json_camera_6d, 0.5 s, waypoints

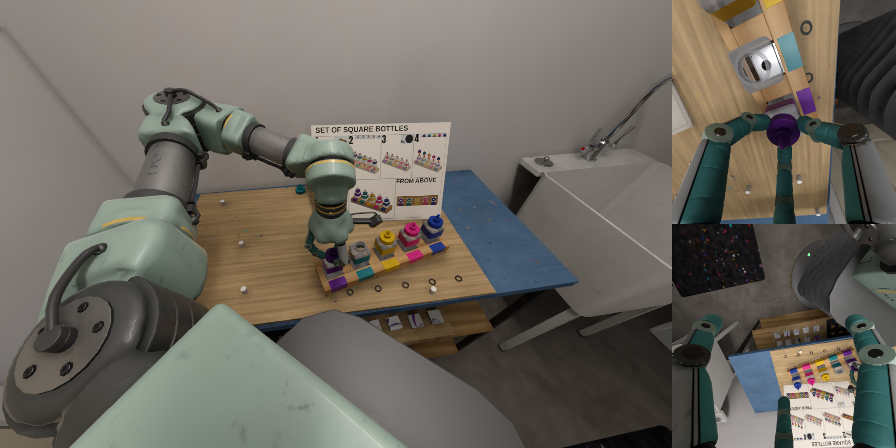R 328 80 90, 0 68 73, -84 -39 37, 142, tips 0 -82 147, 71 41 147, -71 41 147. L -10 72 534, 0 68 74, 50 64 -59, 32, tips 0 25 145, 23 -12 146, -19 -10 145. Base. Head 32 47. Camera 560, 0 -68 -73
{"right": {"position": [0.328, 0.080, 0.090], "rotation": [-0.537, 0.618, -0.574, -0.844, -0.393, 0.365], "gripper": 0.142, "thumb": [0.000, -0.082, 0.147], "index": [0.071, 0.041, 0.147], "middle": [-0.071, 0.041, 0.147]}, "left": {"position": [-0.010, 0.072, 0.534], "rotation": [0.865, -0.367, 0.341, 0.501, 0.637, -0.586], "gripper": 0.032, "thumb": [0.000, 0.025, 0.145], "index": [0.023, -0.012, 0.146], "middle": [-0.019, -0.010, 0.145]}, "base": [0.000, 0.000, 0.000], "head": [0.565, 0.820]}

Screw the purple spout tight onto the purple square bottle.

{"right": {"position": [0.328, 0.080, 0.090], "rotation": [-0.537, 0.618, -0.575, -0.844, -0.394, 0.365], "gripper": 0.142, "thumb": [0.000, -0.082, 0.147], "index": [0.071, 0.041, 0.147], "middle": [-0.071, 0.041, 0.147]}, "left": {"position": [-0.009, 0.056, 0.520], "rotation": [0.862, -0.370, 0.346, 0.507, 0.634, -0.584], "gripper": 0.047, "thumb": [0.000, 0.033, 0.146], "index": [0.029, -0.017, 0.146], "middle": [-0.028, -0.016, 0.146]}, "base": [0.000, 0.000, 0.000], "head": [0.565, 0.820]}
